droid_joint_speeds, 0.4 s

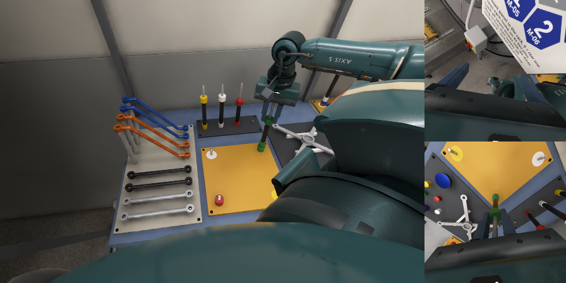R joints 97 100 -104 112 -94 84 -103, 312 -490 158, -1 0 -100, 89 45 -1, 24. L joints 77 128 7 126 151 -110 41, 108 322 525, 54 -2 -84, 9 -99 8, 110. Torso joints 490. Base. Head -42 48. Camera 88 -53 560, 50 -45 -74, -67 -74 0

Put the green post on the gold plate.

[-0.02, 0.02, 0.02, 0.03, -0.02, -0.01, 2.08, 1.00, 0.00, 0.00, 0.00, 0.00, 0.00, 0.00, 0.00, 0.00, 0.000, 0.000, 0.000, 0.000, 0.00, 0.00]
